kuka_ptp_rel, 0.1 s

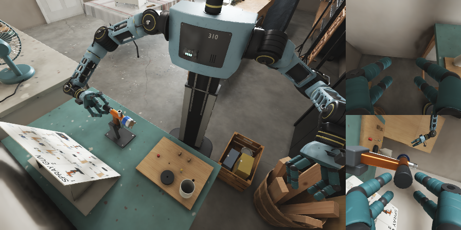R joints 16 69 -47 65 -8 90 37, 401 -339 1006, 18 98 0, -31 6 95, 36, tips 18 -26 131, 19 26 131, -19 26 131, -19 -26 131. L joints -36 51 46 127 -115 65 -88, 442 439 1091, 70 -6 -71, -9 -100 0, 39, tips 19 28 131, 19 -27 131, -19 -27 131, -19 27 131. Torso joints 802. Base. Camera 741 143 1559, -61 -24 -75, -41 91 4

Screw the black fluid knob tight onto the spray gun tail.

R: PTP_REL {A1 -2.21, A2 0.70, A3 2.21, A4 1.51, A5 -0.12, A6 -0.47, A7 -11.66}
R: GRIP(35.9)
L: GRIP(38.7)
